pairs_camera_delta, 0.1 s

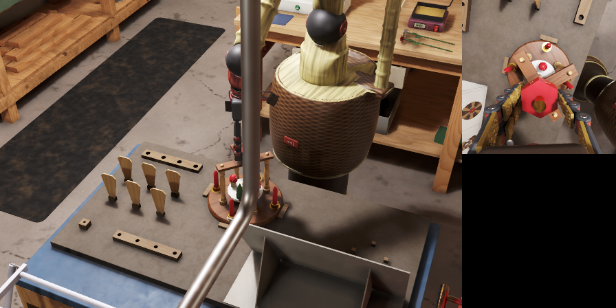R 38 -20 1655, 3 78 62, 12 -62 78, 62. Base. Camera 1245, -3 -78 -62

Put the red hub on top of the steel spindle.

position x=+0 y=+0 z=+0 rotation rx=-0.1 ry=-0.1 rz=+0.0 grip=+6 | base forward=+0 left=+0 turn_left=+0.0
